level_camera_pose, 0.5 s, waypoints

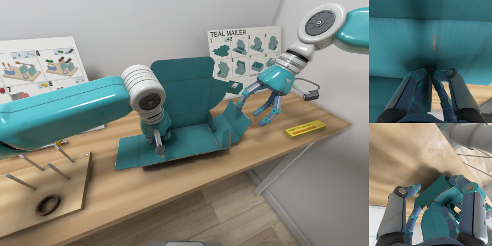R 195 241 314, -41 91 -10, -88 -42 -22, 61, tips 0 -34 127, 55 0 123, 0 41 123, -37 0 123. L -81 331 290, -1 96 29, -48 25 -84, 0, tips 0 7 119, 6 0 122, 0 -6 122, -9 0 123. Base. Head 1 43. Camera 1169, 0 68 73, 100 0 0
R549560328459591490412458478061t500500500i500500500m500500500r500500500 L480583323499596529452525416000t500500500i500500500m500500500r500500500 B500500500 E500500

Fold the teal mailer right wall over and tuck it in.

R549560329459591490412458478039t500522497i501500500m500499500r524500492 L479586322499596528452523416000t500495498i484500490m500515491r516500491
